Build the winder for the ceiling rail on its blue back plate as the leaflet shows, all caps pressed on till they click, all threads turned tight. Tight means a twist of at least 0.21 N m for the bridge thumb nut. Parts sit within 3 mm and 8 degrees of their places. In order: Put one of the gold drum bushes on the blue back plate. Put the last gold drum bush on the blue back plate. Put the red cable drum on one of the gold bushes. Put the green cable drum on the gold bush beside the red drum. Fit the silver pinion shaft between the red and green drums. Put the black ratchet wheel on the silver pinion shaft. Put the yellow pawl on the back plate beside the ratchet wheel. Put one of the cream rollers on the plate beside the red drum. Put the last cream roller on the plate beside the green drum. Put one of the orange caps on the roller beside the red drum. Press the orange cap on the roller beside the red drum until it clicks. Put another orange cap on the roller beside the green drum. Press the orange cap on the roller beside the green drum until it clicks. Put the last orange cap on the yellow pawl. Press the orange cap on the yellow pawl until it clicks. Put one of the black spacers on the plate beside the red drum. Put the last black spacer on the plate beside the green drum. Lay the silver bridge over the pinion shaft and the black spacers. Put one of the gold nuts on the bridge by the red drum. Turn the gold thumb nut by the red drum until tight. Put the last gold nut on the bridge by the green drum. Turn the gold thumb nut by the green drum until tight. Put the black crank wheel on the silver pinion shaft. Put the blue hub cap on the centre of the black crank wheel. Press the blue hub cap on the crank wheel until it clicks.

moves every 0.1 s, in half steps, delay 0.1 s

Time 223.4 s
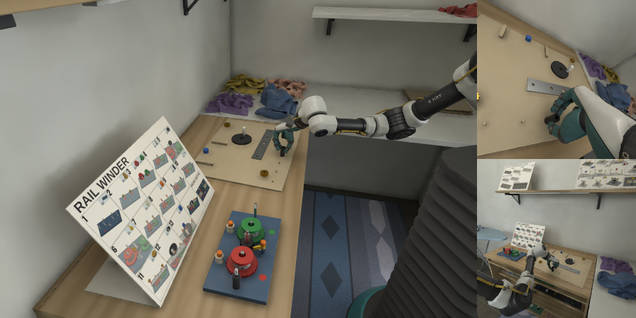C533 R542650502501600500433500574016t516532623i523563625m506565624r490540564l479539558e638615487

Rm500501501l500500501
Rt500502500i500496500m500496500
Rt500504500i500496500m500495500
Rt500504500i500496500m500495500
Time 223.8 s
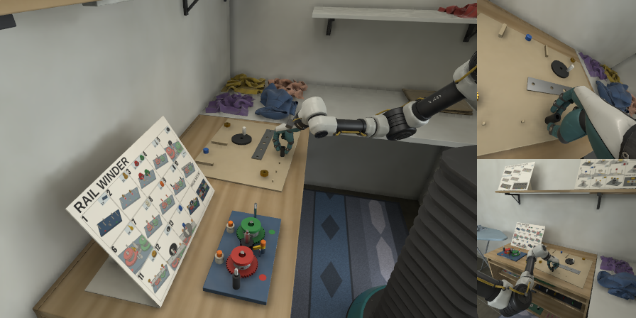C533 R542650502501600500433500574016t515531624i524562625m506562625r490540566l479539559e639615487

Rt500503500i500496500m500495500
Rt500504500i500496500m500495500
Rt500499500i500499500m500495500
Rt500504499i500499499m500499499
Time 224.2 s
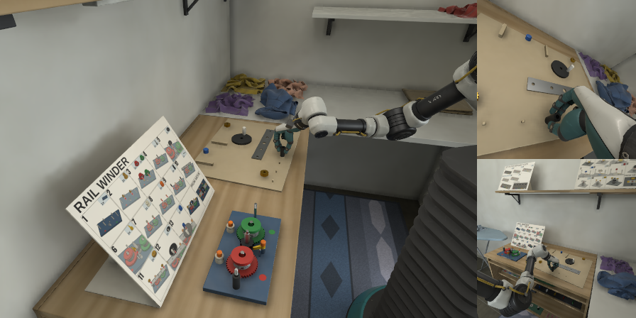C533 R542650502501600500433500574011t515532625i524559626m506558626r490540566l479539559e639615487

R502498498t501510497i499497499m500498498r500500498l500500498
R502494498t501512497i499496499m500498498r500500497l501500497
R502476498t500508498r500500497
R502450498t500508498i499495498m499495498r500500497l501501497
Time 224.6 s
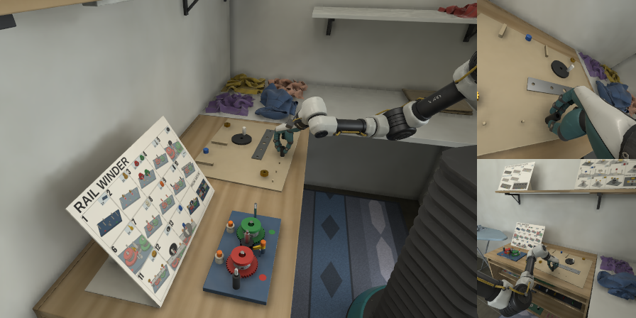C533 R542650502501600500433500574010t516534624i524560625m507558625r490540564l479539557e639615487

R500420498r500500497
R500404498t500508497r500500497l500500498
R500412500t500510497m500496498r500500497l500500498
R502436498i499495499l500500498
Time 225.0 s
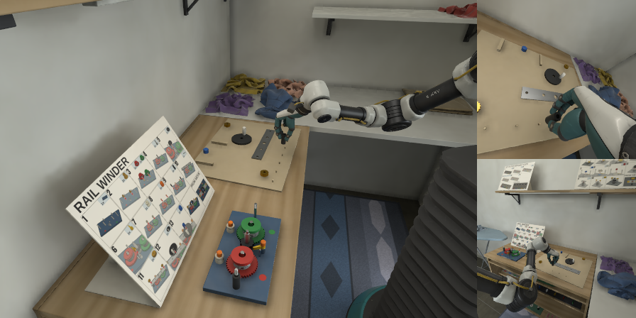C533 R542634502500600501433500574009t515534624i523559625m506558625r490540560l479540554e636610492

R502464498t500511497m500495498r500501497l500501498
Ri499494498l500501498
hold
Rr499501499l500501499
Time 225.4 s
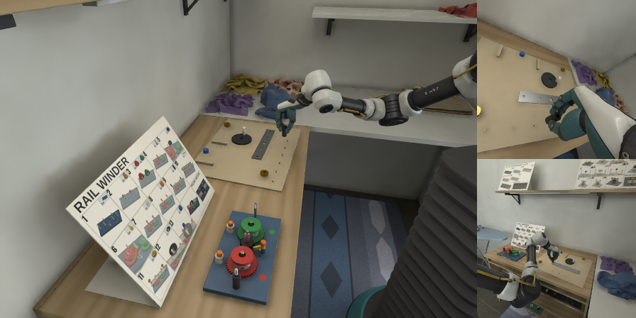C533 R542628502500600500433500574009t515534624i524559625m506558625r490541557l478541552e634606495

hold
Rt501512496m500494497r500502499
hold
R500498498
hold
